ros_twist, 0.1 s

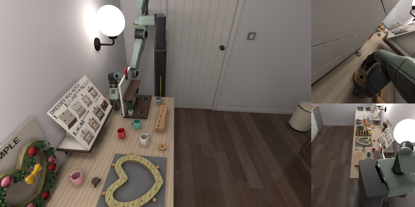R 318 610 19, 0 1 -100, -1 100 1, 72, tips 20 10 149, 31 101 150, 8 102 150, -13 48 80. Base. Camera 62 1828 896, -6 -81 -58, -100 7 -1

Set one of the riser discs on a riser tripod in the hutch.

twist: {linear: {x: 0.000, y: 0.000, z: 0.000}, angular: {x: 0.00, y: 0.00, z: 0.00}}
gripper: {position: 0.064}
thumb: {thumb_x: 0.001, thumb_y: 0.018, thumb_z: 0.000}
index: {index_x: 0.000, index_y: -0.020, index_z: 0.000}
middle: {middle_x: 0.000, middle_y: -0.020, middle_z: 0.000}
ring: {ring_x: 0.000, ring_y: 0.000, ring_z: 0.000}
cmd_vel: {linear: {x: 0.000, y: 0.000}, angular: {z: 0.00}}
